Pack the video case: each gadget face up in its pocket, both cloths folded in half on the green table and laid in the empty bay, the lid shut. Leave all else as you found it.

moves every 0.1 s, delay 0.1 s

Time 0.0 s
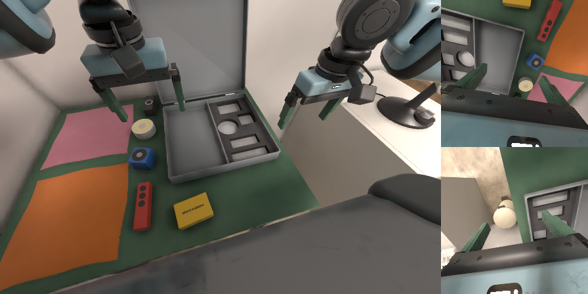C554 R553571318500600499404500473110e623526289 L464556311500600500404500473110e403514265

hold
B503497497
B509490489
B516482479
B521476472
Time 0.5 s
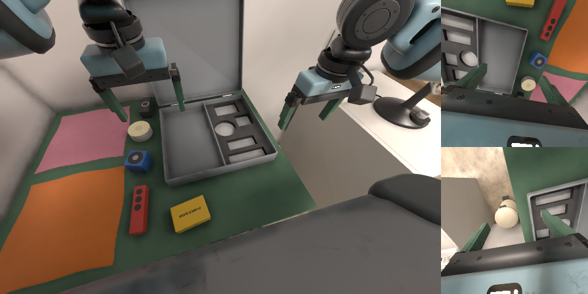C554 R553571318501600500404501473110e623527290 L464556311500600501404500474110e402514264

B521476472
B517481478
B509490488
hold
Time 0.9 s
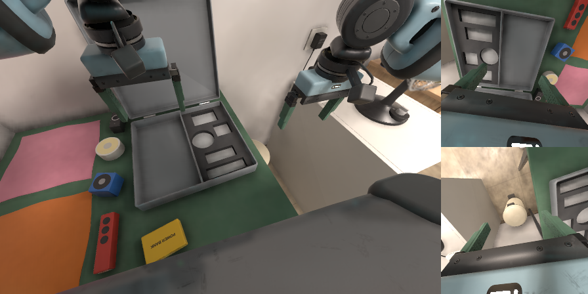C554 R553571318500600499404500473110e622526289 L464556311500600500404500473110e401513263

hold
hold
hold
hold
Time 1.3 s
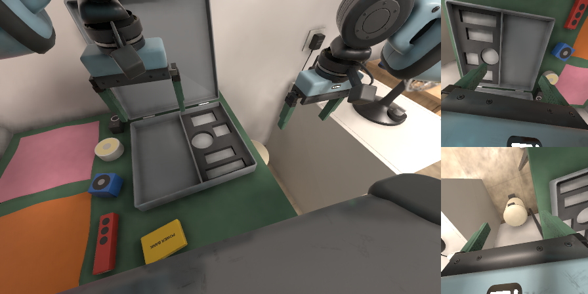C554 R553571318500600500404500473110e624527290 L464556311500600500404500473110e403514265

hold
hold
L495503501500504499500
L490506503500510499500
L485508504501514498500
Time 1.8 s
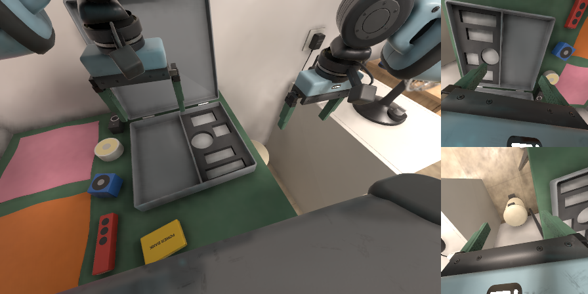C554 R553571318500600499404500473110e623526289 L464557311500600500403501476110e402514265

L481510504501517498500
L480511504501519498500
L480511504501519498500
L480511505502518498500
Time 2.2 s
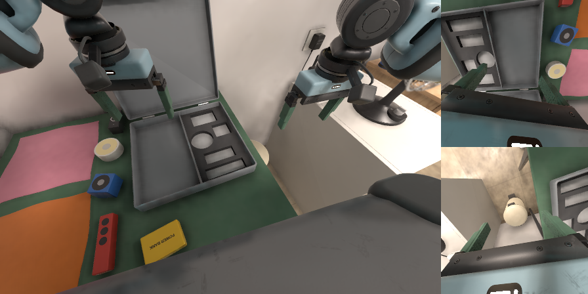C554 R553571318500600499404500473110e623526289 L456561313503600501400503500110e396519263

L480511505502519498500
L480511505502519498500e487508491
L480511505502518498500e487506490
L480510504502518498500
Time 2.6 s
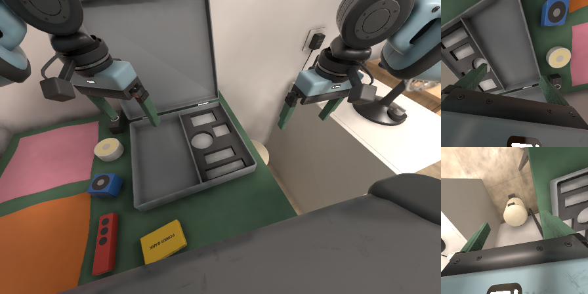C554 R553571318500600499404500473110e623526289 L447566315507600502404506528110e390524259

L480510504502519498500
L480510505502519498500
L480512505503519498500
L480511505503519498500
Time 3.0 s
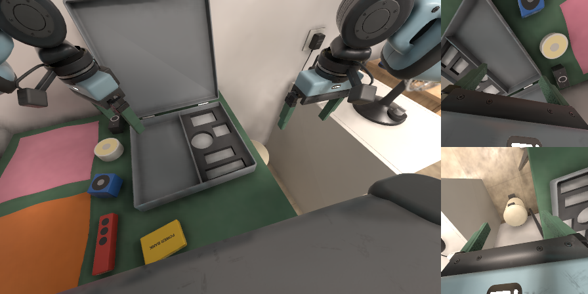C554 R553571318500600499404500473110e623527289 L439570316511599503416508554110e385528255

L480511505503519498500
L480511505503518498500
L480511505504518499500
L479510506504519499500
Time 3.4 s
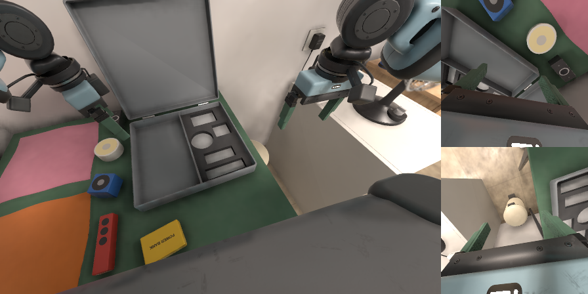C554 R553571318500600499404500473110e623527289 L430575319515599503435507575110e381533252

L478511508504519498500e494505493
L477511513504518498500
L476510519504518499500
L474508531504515499500
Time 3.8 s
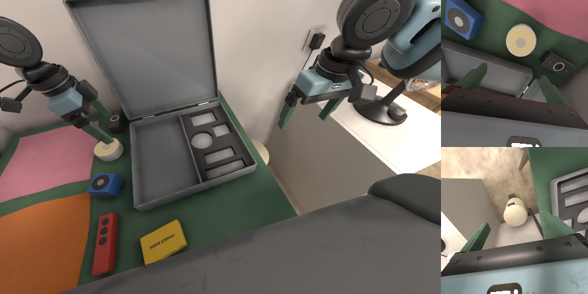C554 R553571318500600499404500473110e623526289 L420580322518598505458504591110e379535249

L474507541503511499500
L480505540502506500500
L486503535
L488503532
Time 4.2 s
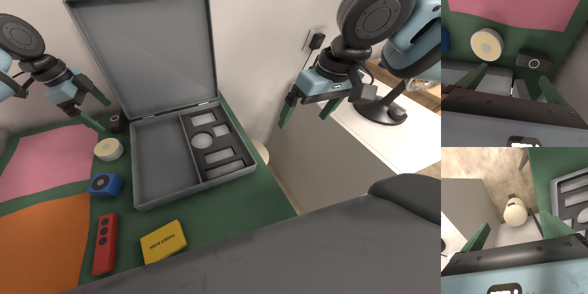C554 R553571318500600500404500473110e623526289 L410583337521598505475501597110e387537258

L491511524
L495519514
L498515507
hold
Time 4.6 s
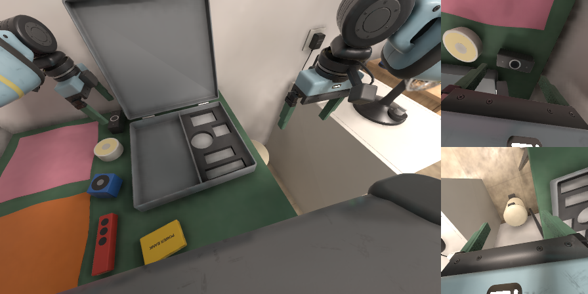C554 R553571318500600499404500473110e623526289 L406588347521598505475500597110e399538267

hold
L500500500
hold
hold
